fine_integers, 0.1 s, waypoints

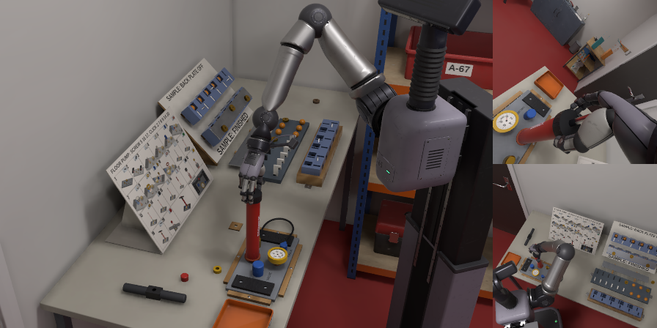R 429 -127 243, 0 0 -100, 68 73 0, 52, tips 12 7 104, 20 72 105, 6 72 105, -8 34 55. Base. Camera 814 1074 1126, -25 -81 -53, -96 29 0
42900,-12734,24300,-11423,-29205,-22,5212,1244,684,10439,2006,7160,10523,566,7152,10501,-810,3368,5527,0,0,0

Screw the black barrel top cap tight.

42784,-13117,24300,-1981,-31376,-33,5264,1228,696,10439,2006,7178,10524,568,7145,10505,-810,3367,5538,17,12,0
